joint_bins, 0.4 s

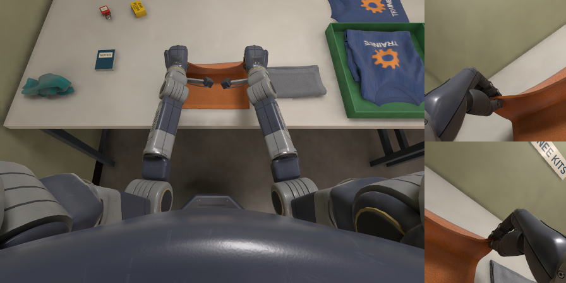R joints -13 15 3 71 144 18 -143, 647 -129 104, 57 0 -82, 82 -1 57, 0, tips 15 41 125, 21 52 126, 4 51 125, -13 47 121, -28 49 109. L joints -41 19 35 70 134 17 -143, 647 103 104, 57 2 -82, -82 -3 -57, 0, tips 14 -38 125, 20 -52 126, 2 -48 126, -13 -47 122, -28 -49 110. Torso joints 685. Base. Head 0 69. Camera 90 0 719, 36 0 -93, 0 -100 0

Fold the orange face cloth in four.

125 109 126 149 124 133 134 0 128 128 128 128 128 128 128 128 128 128 128 128 128 128 128 111 107 130 149 121 138 148 0 128 128 128 128 128 128 128 128 128 128 128 128 128 128 128 128 128 128 128 128 128
